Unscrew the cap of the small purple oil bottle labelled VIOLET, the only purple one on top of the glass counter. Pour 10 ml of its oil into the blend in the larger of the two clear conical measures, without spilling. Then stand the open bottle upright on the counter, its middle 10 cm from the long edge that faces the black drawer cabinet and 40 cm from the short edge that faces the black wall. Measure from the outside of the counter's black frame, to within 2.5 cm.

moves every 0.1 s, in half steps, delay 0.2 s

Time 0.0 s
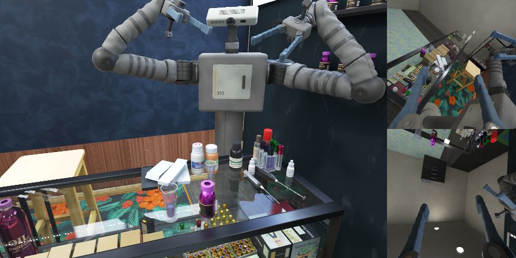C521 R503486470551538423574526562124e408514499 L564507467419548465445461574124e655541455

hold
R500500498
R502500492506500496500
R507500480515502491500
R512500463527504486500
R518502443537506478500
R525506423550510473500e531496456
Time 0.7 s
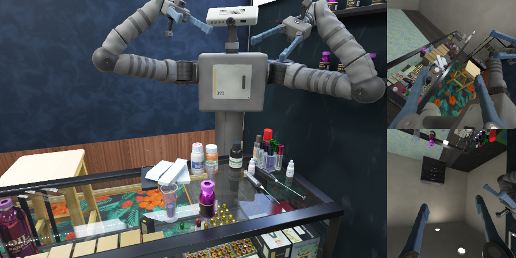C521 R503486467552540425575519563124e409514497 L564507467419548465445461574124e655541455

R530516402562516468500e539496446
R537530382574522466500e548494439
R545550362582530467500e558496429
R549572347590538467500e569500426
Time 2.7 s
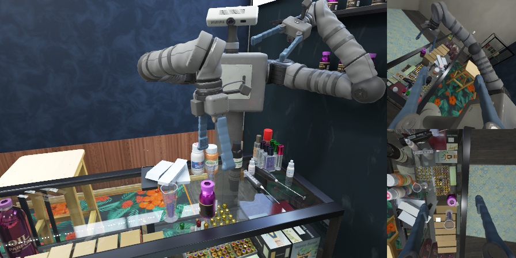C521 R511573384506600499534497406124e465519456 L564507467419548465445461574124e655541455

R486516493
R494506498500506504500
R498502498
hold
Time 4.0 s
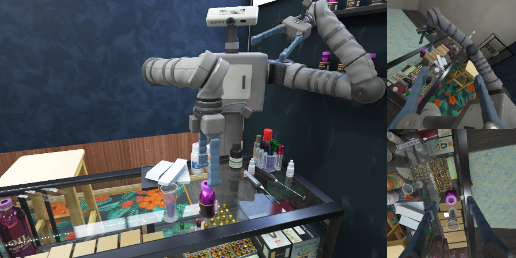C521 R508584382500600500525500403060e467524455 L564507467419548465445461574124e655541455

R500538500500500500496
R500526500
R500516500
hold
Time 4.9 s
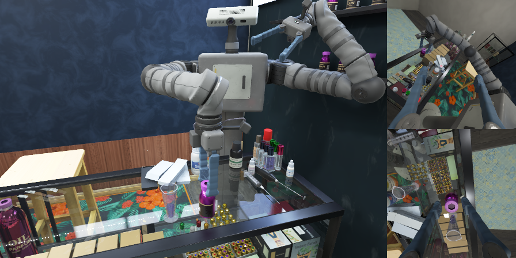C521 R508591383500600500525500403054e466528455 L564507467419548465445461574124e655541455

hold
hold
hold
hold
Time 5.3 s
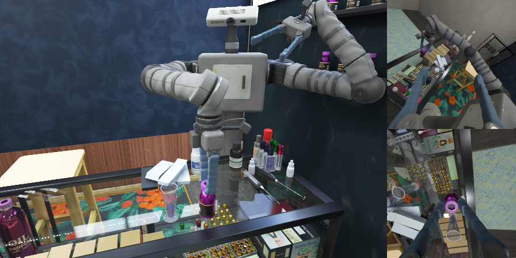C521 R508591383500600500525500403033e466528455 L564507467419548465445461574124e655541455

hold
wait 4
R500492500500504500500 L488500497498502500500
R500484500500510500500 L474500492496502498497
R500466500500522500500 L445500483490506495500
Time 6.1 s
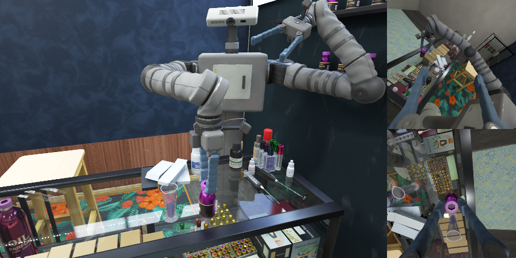C521 R508591383500600500525500403032e466528455 L563507467419548465445461574124e655541455

R500448500500532500500 L419502475486508493494
R500426498496540498500 L390502465480512493500
R500412498490544497500 L370502460477512491491e412472457
R500408498482544495500 L358502455475514490500
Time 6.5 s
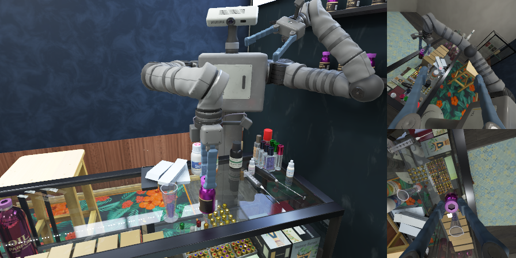C521 R508584383500600500511500401032e466525455 L553507464420548465447467578118e649538452

R500412498476542493500 L353506453473514490500
R502418498473540488500 L355512445473514490500
R506420500471540486500 L362524435473514490495
R513426509471538486500 L379540420471514490500
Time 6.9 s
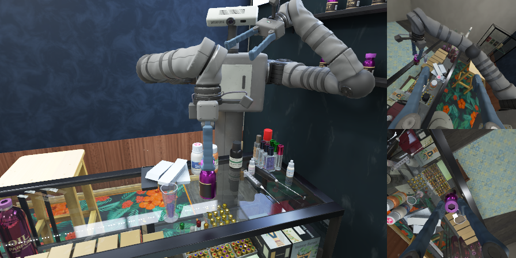C521 R508571382502599489488489401032e460519457 L532507457420548465451481585115e634533445

R523438519471538484500 L402558406470514492497e455554489
R534460530475540484500 L438578394470512492500
R538484536479542483500 L473592388470512492497
R536502534489544483500 L507602390470512492500
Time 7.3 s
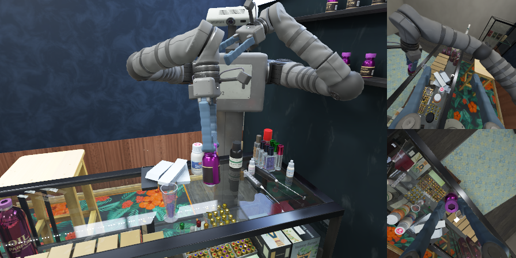C521 R511561384505596472467476409032e451519460 L515514444419547464458496590107e626538443

R528510530495546482500 L533606392470512492497
R517510519501556478500 L550608397471512490500
R509506511503564476500 L560608402471510490497
R504502504506568474500 L566606404471510490500
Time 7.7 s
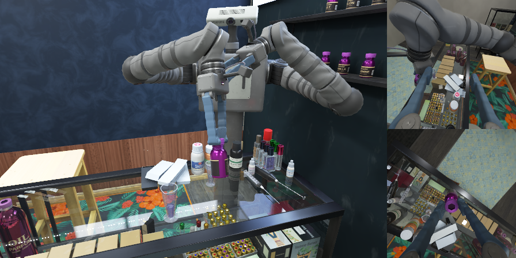C521 R516562389507594466440477424032e448523461 L518532426419545462465514592098e635553448

R504498502505564476500 L568608402473510490497
R504498502503552482500 L568608402476508493500
R500500500503540486500 L564606404480506495500
R500500500502524492500 L550606403e529562546
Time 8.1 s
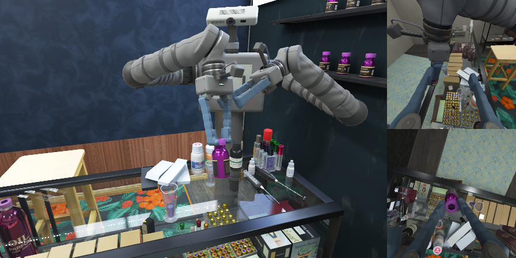C521 R516562390507594466416487447032e449526460 L528548411419543460471529591095e647564456

L532604404492500500496
L505592412496498502500
R500500500500502500500 L484576427
L473552448
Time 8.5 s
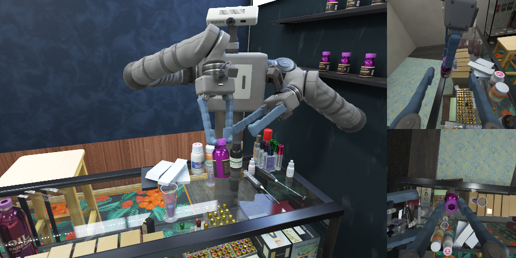C521 R516562389507594467412490453032e449526460 L533562398419541459472533590091e650573462

L472534468
L481518483498498500500
hold
hold
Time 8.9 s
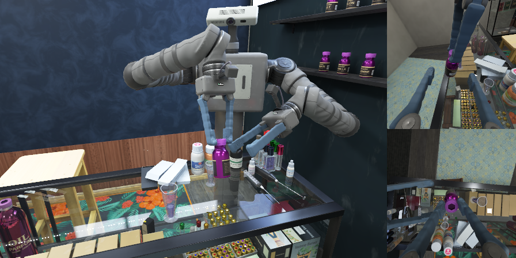C521 R516562389506594467412489454032e449526460 L529569391419541458471534590091e645577461

L498500500500498500500
hold
hold
hold
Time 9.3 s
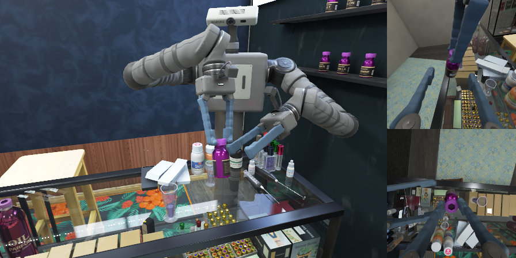C521 R516562389506594466412489453032e449526460 L528569391419540458470534589091e644577461

L492504496500500500497
L483508491500500500490
L465518482502500500500
L449524475502500502485
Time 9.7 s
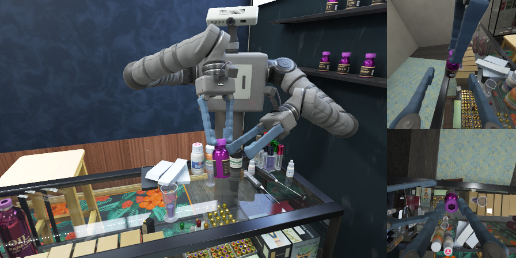C521 R516562389506594467412489453032e449526460 L528569390419541457470534589091e644577461

L442530470
L442530470502500502497
L449526475
L459520479
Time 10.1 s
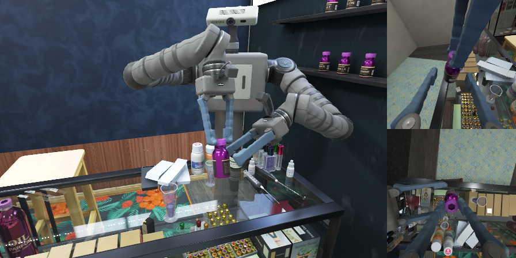C521 R516562389506594467412489454032e449526460 L520573387419540458470533590073e636579458

L473514484498500498500
L483508489
L493504492496500498500
L496502496
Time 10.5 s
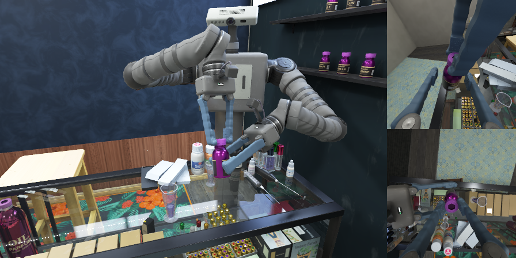C521 R516562389506594466412489454032e449526460 L514576384419541458470533590073e631579457

hold
L500500500500500500460
L500500500500500500460
L500500500500500500460
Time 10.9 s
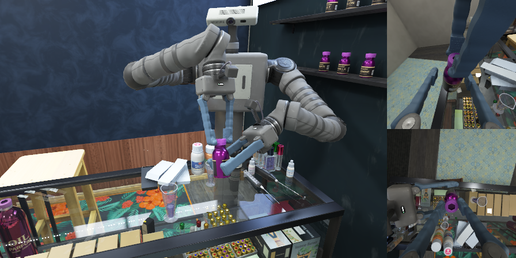C521 R516562389506594467412489453032e449526460 L514576383419541458470534589073e630579456

hold
L500500500500500500464
hold
hold
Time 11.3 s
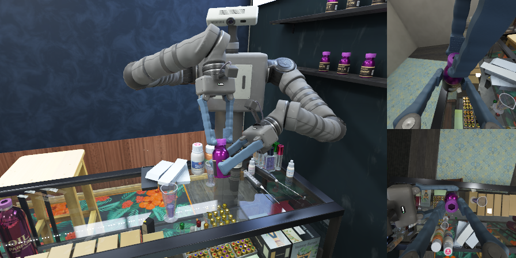C521 R516562389507594466412489453032e449526460 L514576383419541458471534589041e630579456

hold
hold
hold
hold
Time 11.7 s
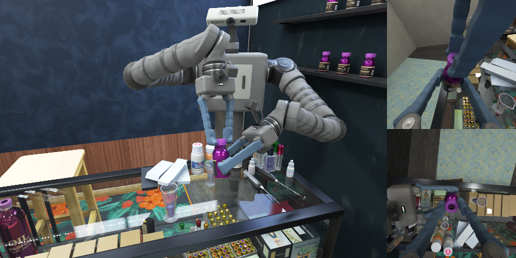C521 R516562389507594466412489453032e449526460 L514576383419541458471534589041e630579456

hold
R498500500500492502500
R498500500500482506500
R498500502499460514500 L500500500500504498500
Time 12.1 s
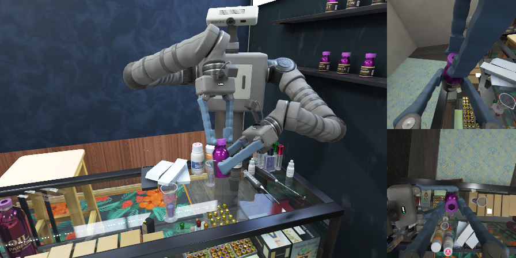C521 R516562389507594466412489453032e449526460 L514576383419541458470534589041e630579456

R500500502497438524500 L500500502500508498500
R500500502494410534500 L500500502500512496500
R500500502491388542500 L500500502500514496500
R500500500491372546500 L500500502502516494500
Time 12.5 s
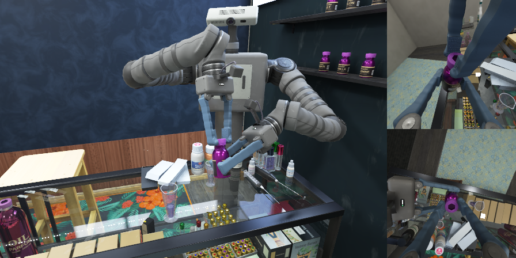C521 R516562389507594466429481433032e449524461 L514576383419541459473534590041e630578456

R498500500491364550500 L500500502502516494500
R500498500491360550500 L500498502500516494500
R498498500491360552500 L500498502500516496500
R498498500491360552500 L500500504500516496500
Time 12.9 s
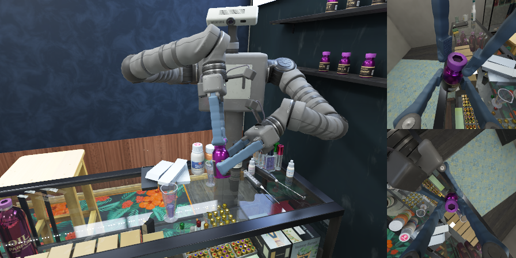C521 R516562389507594466493466406032e448519462 L514576383417544467481534592041e630575454

R498498500491360552500 L500500502500516496500
R498500500491358552500 L500500504500516494500
R498500500491358550500 L500500504500516494500
R500498500491358550500 L502500504498516494500
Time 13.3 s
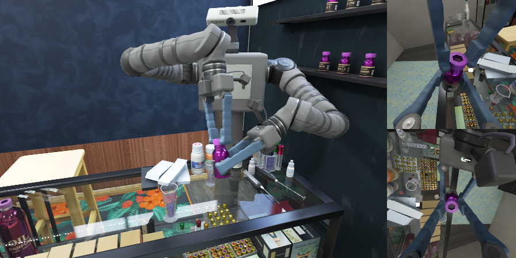C521 R516562390506594466566470431032e447514463 L514576384416547474490533594041e629572452

R500498500491360552500 L500500504498516496500
R500498500491358552500 L500500504498516496500
R500498498491358552500 L500500504498516494500
R500498498491358550500 L500500504498516494500
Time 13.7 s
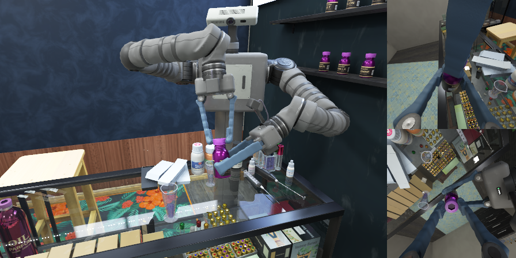C521 R516561390506594466600492497032e448509464 L514577384415549481498533594041e628569451

R500498498491358550500 L500500504498516494500
R500500498491358552500 L500500504498516494500
R500498498491358552500 L500500504498516494500
R500500500491358552500 L500502504498516494500
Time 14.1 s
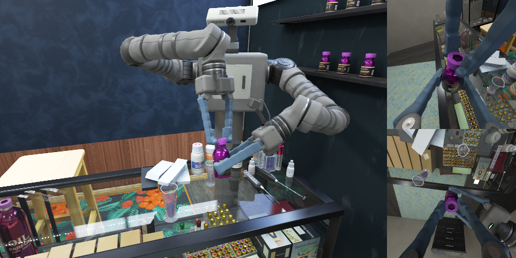C521 R516561390507594466574518565032e448505466 L514577384415552489507532594041e626566449

R500498500491358550500 L500500504498516494500
R500498500491358550500 L500500502498516494500
R500498500491358550500 L500500502500516494500
R500498500491358552500 L500500502500516494500
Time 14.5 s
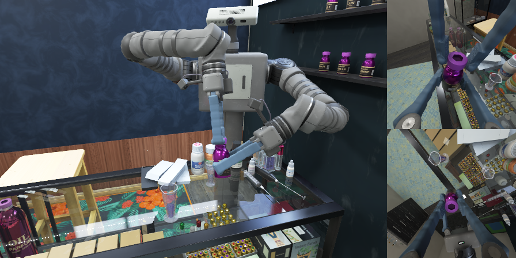C521 R516561390507594466495534594032e449502467 L514577385416554497517532593041e623563447

R500498502491358552500 L500502502500516494500
R502496502491360550500 L500502502500516494500
R502496502491360550500 L500500502500516494500
R500496502493362548500 L500502502500516494500
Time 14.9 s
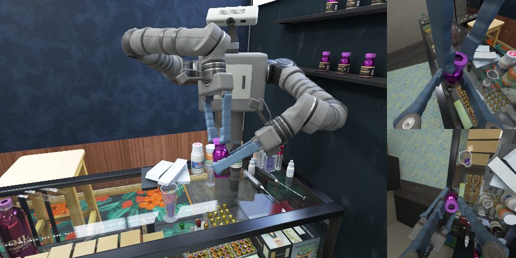C521 R516561390506594466432529567032e449499467 L514577385418557503525531592041e620559445

R500496502493368546500 L502502500500514494500
R500496502494392538500 L502502500500512496500
R500496502494420528500 L502500498500508496500
R500498502497450518500 L500500500
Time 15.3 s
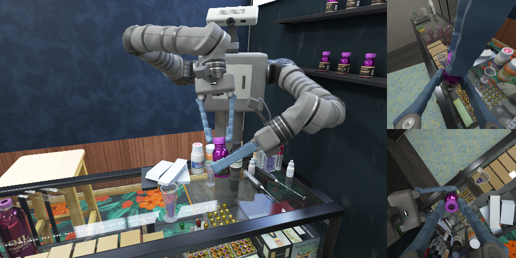C521 R516561390507594466401509506032e450496468 L514577385420559510533529590041e616555444

hold
hold
hold
hold
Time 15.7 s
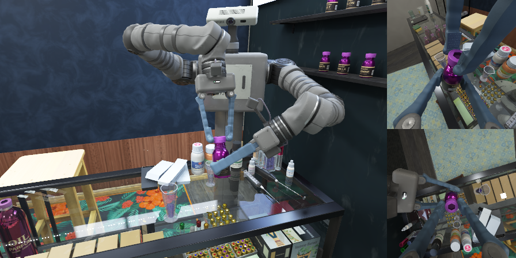C521 R516560390507594467401502485032e450496468 L514577385421560512535529589041e615554443

hold
hold
hold
R500494502
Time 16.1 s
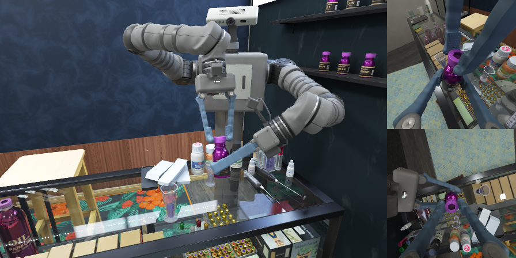C521 R516560390507594466401501484032e450496468 L514577385421560512535529589041e615554443

R498486506
R491470509502502500500
R477458513502506498500
R443462509508518498500
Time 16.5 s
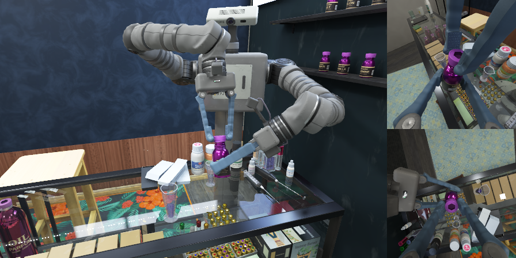C521 R516559391507594467401501485032e450495469 L514577385421560512535529589041e615554443

R406476504512530497500
R376492496518538497500
R360502491520544497500
R356508489520544497500
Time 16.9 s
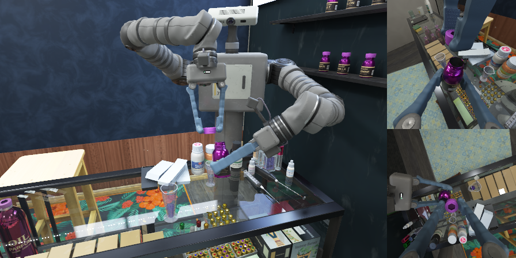C521 R505554392504596471400503497032e446493472 L514577385421560512535529589041e615554443

R354512489520546497500
R354516489520546497500
R356524489520546497500
R366546490522546497500
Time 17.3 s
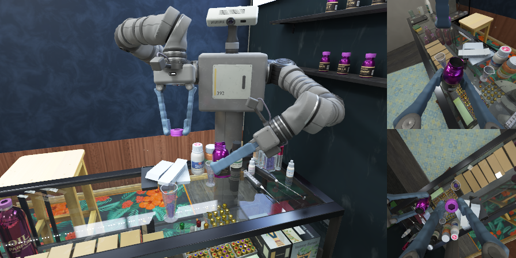C521 R483555390501598481402505521032e440494475 L514577385421560512535529589041e615554443

R380570493520546497500
R408598494520546497500
R432620498520544497500
R454634499516536499500
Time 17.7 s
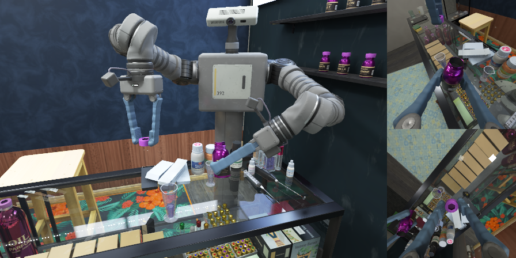C521 R463564389500600492410503544032e438500473 L514577385421560512535529589041e615554443

R466642498512526499500
R472644498
R476642499
R482630499
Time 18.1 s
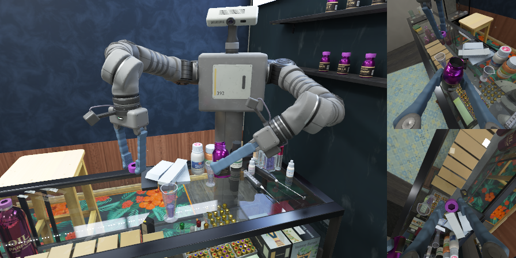C521 R457585388500600500419500558032e438511469 L514577385421560512535529589041e615554443

R490612499
R496586500
R498566500
R500550500
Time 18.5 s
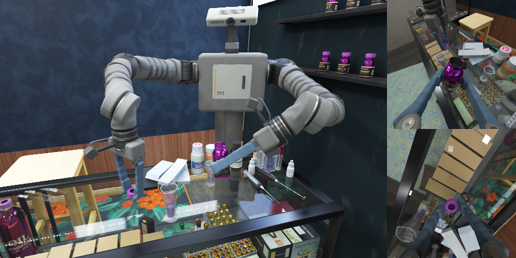C521 R455603388500600501419500559032e436521468 L514577385421560512535529589041e615554443

R500540500
R500530500
R500522500498500500518
hold
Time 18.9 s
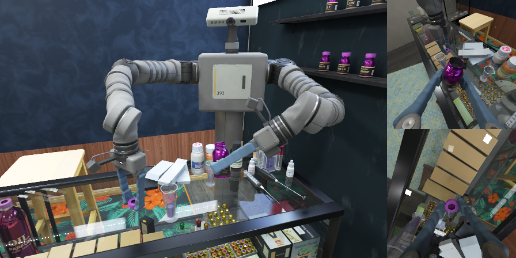C521 R455610388500600501419500559032e436525467 L514577385421560512535529589041e615554443

hold
R500502500500500500500
hold
R500502500
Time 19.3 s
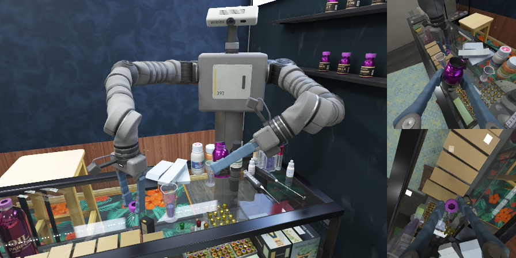C521 R455612388500600500419500559050e436526467 L514577385421560512535529589041e615554443

hold
hold
hold
hold
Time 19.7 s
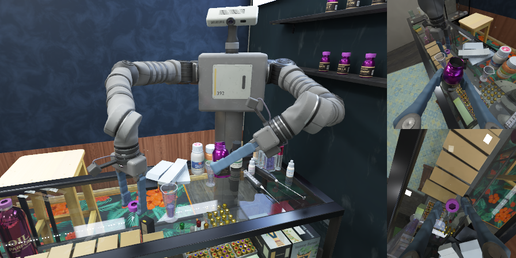C521 R455612388500600500419500559050e436526467 L514577385421560512535529589041e615554443

hold
hold
R500486500
R500468500
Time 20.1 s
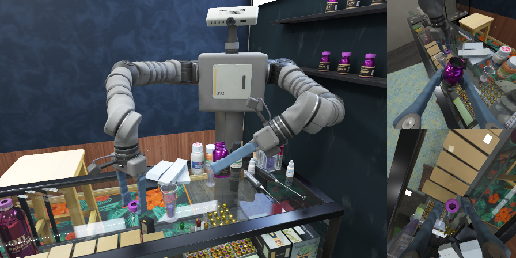C521 R455612388500600500419500559050e436526467 L514577385421560512535529589041e615554443

R500432500
R502402500
R506382502494496502500 L496500496498498500500
R514378505488492505500 L491500487494494498500
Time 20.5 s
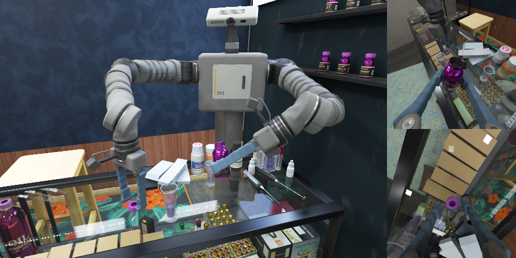C521 R455604388500600500419500559050e436522468 L514577385421560512535529589041e615554443

R531396512478484507500 L480500475490488495500
R553420519467480510507 L468502462485482491500
R573448526461476512500 L457500449481474489500
R586470533459474512517 L448500439475468488500
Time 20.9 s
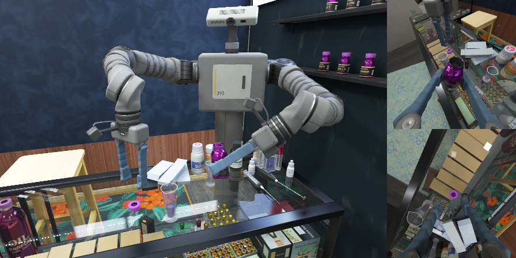C521 R458588389497599490416503554050e431511474 L512577382421562506531532589041e613553443

R594486536459472512500 L444500432473466488500
R596494536459472512513 L442502430471464486500
R592496536461474510500 L444500430471464486500
R584496533465476508500 L446498433473466486500
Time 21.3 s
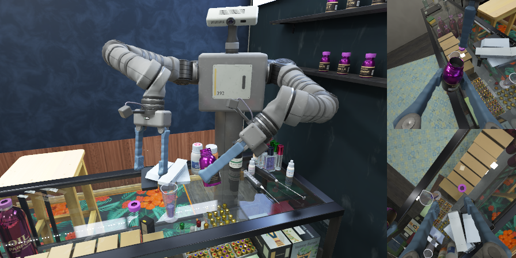C521 R472584394493594468409507541074e426507480 L504578373427566485519541589041e607551442

R565498526474482506500 L452498439475468488500
R547498517482486503500 L459500449479474491500
R527500510490492501500 L468498462482480493500
R514500505494496500503 L480500475488486495500
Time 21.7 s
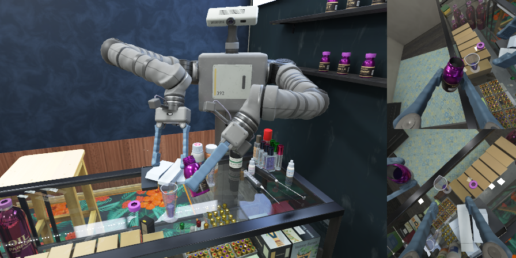C521 R483584399493588453405508529074e425506481 L496578364435567465508552585041e599548442

R506500502498498500503 L487500485
R502500502500500500503
R500500500500500500503
hold
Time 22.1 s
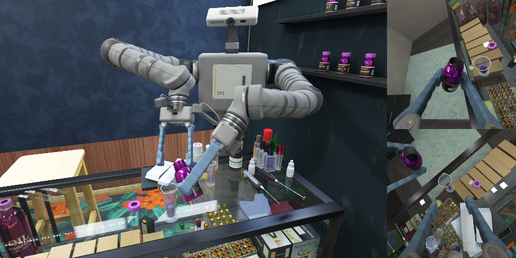C521 R485583399494587450404509527077e425506481 L493578360439567458504556583041e595547442

hold
hold
hold
hold
